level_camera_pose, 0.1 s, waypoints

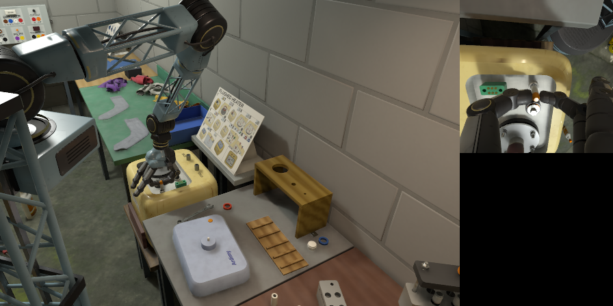R -282 838 1126, -9 99 -7, -87 -11 -47, 9, tips 0 -19 158, 30 110 169, 0 14 160, -30 105 171. Camera 878, 0 52 85, 100 0 0
R430710532491599493413489453009t500500500i500500500m500500500r500500500

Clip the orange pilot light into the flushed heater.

R430711532492599493413490452000t500502499i500504497m500496498r500501500
